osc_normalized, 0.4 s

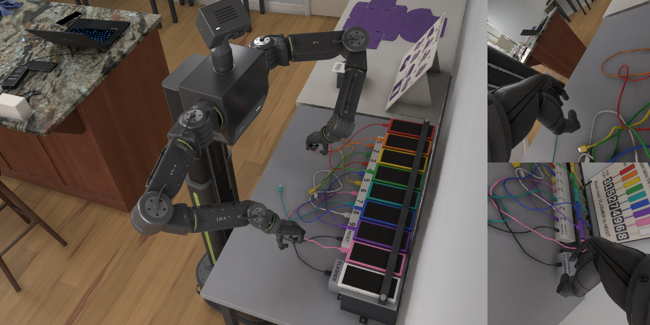R 406 -266 139, 28 -20 -94, 59 81 0, 16, tips 14 20 90, 14 59 91, 5 37 62, -8 33 56, -18 33 50. L 298 150 124, -2 -9 -100, 97 -25 0, 12, tips 14 -22 90, 14 -57 91, 6 -36 62, -8 -34 56, -18 -33 50. Base. Camera 819 -992 1370, -42 56 -71, 86 51 -11

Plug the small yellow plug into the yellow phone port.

[-0.001, 0.003, 0.001, 0.000, 0.000, 0.000, 0.62, 0.000, 0.000, 0.000, 0.000, 0.000, 0.000, 0.000, 0.000, 0.000, 0.000, 0.000, 0.000, 0.000, 0.000, 0.000, -0.001, 0.003, 0.000, 0.000, 0.000, 0.000, 0.70, 0.000, 0.000, 0.000, 0.000, 0.000, 0.000, 0.000, 0.000, 0.000, 0.000, 0.000, 0.000, 0.000, 0.000, 0.000, 0.049, -0.156, -0.176]
